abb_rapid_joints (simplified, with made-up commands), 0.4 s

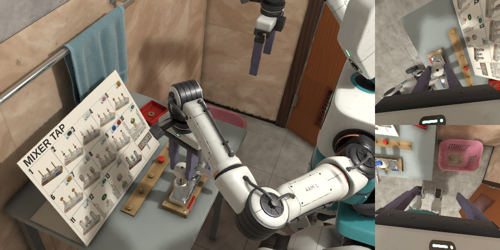R joints 128 25 -91 92 125 -103 71, 389 -86 269, 0 0 -100, 0 -100 0, 128. L joints 110 63 -90 97 102 -106 -67, 444 354 155, 0 0 -100, 97 -23 0, 43. Torso joints 197. Camera 167 950 942, 30 -66 -69, -89 -45 4
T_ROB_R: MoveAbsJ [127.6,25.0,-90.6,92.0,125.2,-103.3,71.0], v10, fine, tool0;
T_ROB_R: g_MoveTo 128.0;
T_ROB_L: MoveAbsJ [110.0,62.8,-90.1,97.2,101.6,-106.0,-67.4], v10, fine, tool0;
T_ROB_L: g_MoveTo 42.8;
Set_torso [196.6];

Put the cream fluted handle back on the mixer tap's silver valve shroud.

T_ROB_R: MoveAbsJ [127.5,25.1,-90.6,92.1,125.2,-103.3,71.0], v10, fine, tool0;
T_ROB_L: MoveAbsJ [110.8,63.2,-92.7,98.0,101.7,-104.2,-53.9], v30, fine, tool0;
T_ROB_L: g_MoveTo 32.8;
